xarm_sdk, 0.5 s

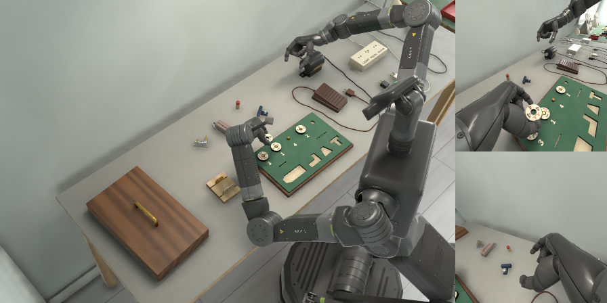R 483 -421 182, 14 69 -71, 98 -21 0, 33, tips 15 13 124, 14 80 125, 6 44 74, -10 40 66, -21 39 60. L 456 -69 123, -49 -30 -82, -54 84 1, 23, tips 16 -21 124, 15 -73 125, 6 -44 68, -10 -42 60, -21 -40 54. Base. Camera 191 958 1406, 23 -56 -80, -91 -41 3
right.set_servo_cartesian([483.3, -421.3, 181.8, -179.7, -44.9, 78.0])
right.set_gripper_position(295)
right.move_thumb(14.8, 13.3, 124.4)
right.move_index(14.4, 79.6, 125.2)
right.move_middle(6.5, 43.7, 73.7)
right.move_ring(-9.6, 40.0, 65.9)
right.move_little(-21.3, 38.9, 59.7)
left.set_servo_cartesian([455.8, -68.9, 122.6, 179.2, -35.2, -146.6])
left.set_gripper_position(201)
left.move_thumb(15.5, -20.5, 124.0)
left.move_index(15.0, -72.8, 125.3)
left.move_middle(6.3, -43.7, 67.6)
left.move_ring(-9.7, -41.7, 59.8)
left.move_little(-21.2, -40.2, 54.2)
base.move(0.0, 0.0, 0.0)

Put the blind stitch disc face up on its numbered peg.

right.set_servo_cartesian([483.4, -421.2, 181.8, -179.8, -44.9, 78.0])
right.set_gripper_position(296)
right.move_thumb(14.7, 13.2, 124.4)
right.move_index(14.4, 79.7, 125.3)
right.move_middle(6.5, 43.7, 73.8)
right.move_ring(-9.7, 39.9, 65.9)
right.move_little(-20.6, 39.1, 59.8)
left.set_servo_cartesian([414.1, -159.5, 101.3, 179.4, -35.4, -167.8])
left.set_gripper_position(70)
left.move_thumb(15.3, -24.7, 123.9)
left.move_index(15.4, -68.8, 125.0)
left.move_middle(6.3, -43.7, 68.1)
left.move_ring(-9.8, -41.8, 59.8)
left.move_little(-20.8, -40.2, 54.0)
base.move(-0.1, -0.1, 0.0)
